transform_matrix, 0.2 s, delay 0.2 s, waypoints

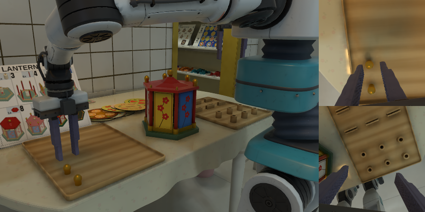R 368 -289 289, 0 0 -100, -56 -83 0, 100. L 422 468 67, 0 0 -100, 0 -100 0, 36. Base. Camera -203 745 391, 67 -69 -28, -71 -70 1
right matrix: 0.826 -0.564 -0.002 0.368 -0.564 -0.826 -0.001 -0.289 -0.001 0.002 -1.000 0.289; gripper: 0.100
left matrix: 1.000 0.000 -0.004 0.422 0.000 -1.000 -0.005 0.468 -0.004 0.005 -1.000 0.067; gripper: 0.036
base: 0.000 0.000 0.000

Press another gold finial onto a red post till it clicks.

right matrix: 0.823 -0.568 -0.004 0.368 -0.568 -0.823 -0.001 -0.289 -0.003 0.003 -1.000 0.289
left matrix: 1.000 0.003 -0.002 0.420 0.003 -1.000 -0.003 0.474 -0.002 0.003 -1.000 0.064
